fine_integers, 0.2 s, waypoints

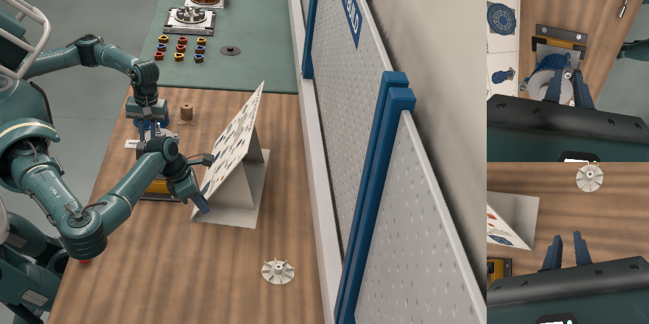R 427 -403 184, 47 -15 -87, -29 -96 0, 20. L 417 -62 195, 0 0 -100, -83 56 0, 20. Base. Camera -164 -1517 1211, 44 69 -57, 86 -50 6
42732,-40260,18417,29305,-4376,7780,2001,41710,-6221,19535,14791,-27685,37,2019,0,0,0

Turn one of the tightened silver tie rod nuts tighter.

42746,-40252,18425,29305,-4376,7778,2001,41662,-5733,19996,15781,-27133,32,2019,0,14,0
